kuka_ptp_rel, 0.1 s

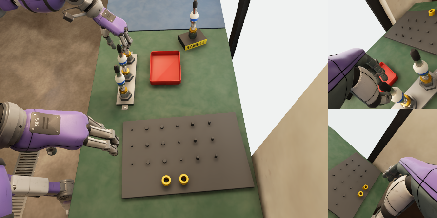R joints 133 31 -67 119 -98 109 -96, 418 -46 381, 0 0 -100, 100 0 0, 96, tips 15 -12 123, 21 106 124, 4 106 125, -13 107 122. L joints 111 85 -84 97 100 -57 -17, 488 406 188, 0 0 -100, -89 45 0, 23, tips 15 -28 124, 23 -66 125, 6 -66 125, -10 -40 66. Torso joints 452. Base. Camera 558 -250 806, 6 51 -86, 98 -18 -4

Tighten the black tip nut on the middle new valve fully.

L: PTP_REL {A1 -0.25, A2 0.41, A3 0.24, A4 3.17, A5 -7.57, A6 -0.63, A7 12.99}
L: GRIP(23.9)
